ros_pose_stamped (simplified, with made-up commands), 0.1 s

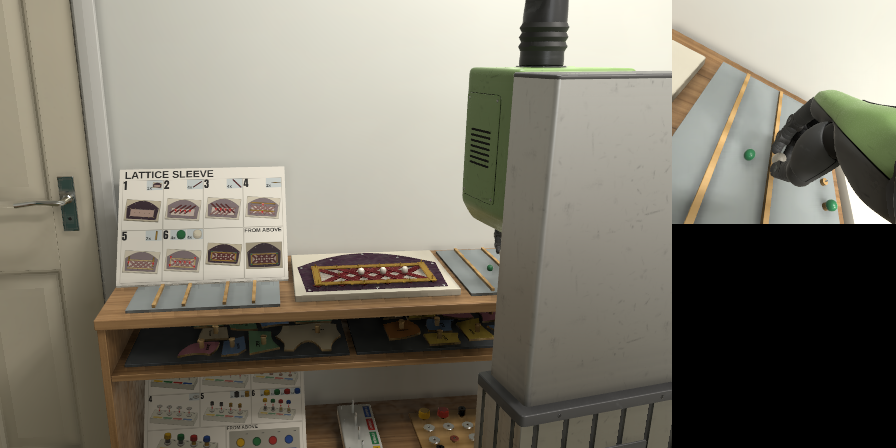R 555 -281 68, 3 -2 -100, 92 -39 4, 8, tips 15 34 125, 24 57 125, 7 57 125, -10 41 60. Base. Camera -721 524 548, 93 -26 -27, -27 -96 0
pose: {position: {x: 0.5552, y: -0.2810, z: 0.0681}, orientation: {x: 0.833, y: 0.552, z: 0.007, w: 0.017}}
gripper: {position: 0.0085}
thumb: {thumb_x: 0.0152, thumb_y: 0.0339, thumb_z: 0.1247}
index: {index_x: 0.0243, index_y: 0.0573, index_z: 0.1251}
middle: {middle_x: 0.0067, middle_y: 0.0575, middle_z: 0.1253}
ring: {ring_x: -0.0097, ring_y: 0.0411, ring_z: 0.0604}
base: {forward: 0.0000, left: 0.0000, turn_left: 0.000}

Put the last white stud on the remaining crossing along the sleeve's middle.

pose: {position: {x: 0.5554, y: -0.2808, z: 0.0681}, orientation: {x: 0.834, y: 0.551, z: 0.006, w: 0.018}}
gripper: {position: 0.0000}
thumb: {thumb_x: 0.0158, thumb_y: 0.0394, thumb_z: 0.1228}
index: {index_x: 0.0231, index_y: 0.0557, index_z: 0.1251}
middle: {middle_x: 0.0065, middle_y: 0.0540, middle_z: 0.1238}
ring: {ring_x: -0.0097, ring_y: 0.0411, ring_z: 0.0603}
base: {forward: 0.0000, left: 0.0000, turn_left: 0.018}
